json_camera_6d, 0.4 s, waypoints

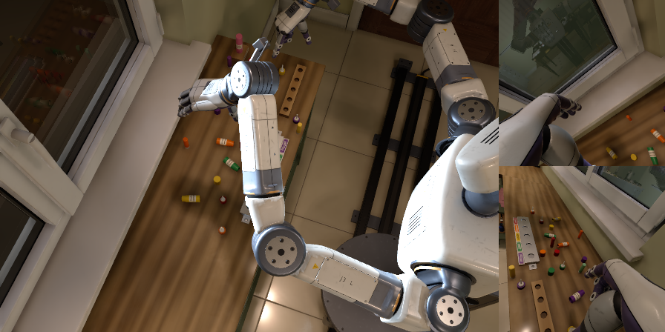R 126 -355 1476, 9 61 79, -89 40 -21, 72, tips 15 -12 123, 15 105 124, 6 44 74, -10 40 66, -21 39 60. L -85 -128 1118, -1 40 92, 94 30 -13, 96, tips 15 12 123, 21 -106 124, 4 -106 125, -13 -107 122, -28 -104 102. Base. Camera 2144, 1 -40 -92
{"right": {"position": [0.126, -0.355, 1.476], "rotation": [0.438, 0.686, -0.581, -0.895, 0.396, -0.207], "gripper": 0.072, "thumb": [0.015, -0.012, 0.123], "index": [0.015, 0.105, 0.124], "middle": [0.006, 0.044, 0.074], "ring": [-0.010, 0.040, 0.066], "little": [-0.021, 0.039, 0.060]}, "left": {"position": [-0.085, -0.128, 1.118], "rotation": [0.329, -0.864, 0.383, 0.944, 0.303, -0.128], "gripper": 0.096, "thumb": [0.015, 0.012, 0.123], "index": [0.021, -0.106, 0.124], "middle": [0.004, -0.106, 0.125], "ring": [-0.013, -0.107, 0.122], "little": [-0.028, -0.104, 0.102]}, "base": [0.000, 0.000, 0.000]}

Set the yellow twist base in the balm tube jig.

{"right": {"position": [0.129, -0.380, 1.487], "rotation": [0.422, 0.723, -0.547, -0.902, 0.393, -0.177], "gripper": 0.072, "thumb": [0.015, -0.012, 0.123], "index": [0.016, 0.106, 0.124], "middle": [0.006, 0.044, 0.074], "ring": [-0.010, 0.041, 0.066], "little": [-0.021, 0.039, 0.060]}, "left": {"position": [-0.085, -0.128, 1.118], "rotation": [0.329, -0.864, 0.382, 0.944, 0.303, -0.128], "gripper": 0.096, "thumb": [0.015, 0.012, 0.123], "index": [0.021, -0.106, 0.124], "middle": [0.004, -0.106, 0.125], "ring": [-0.013, -0.107, 0.122], "little": [-0.028, -0.104, 0.102]}, "base": [0.000, 0.000, 0.000]}
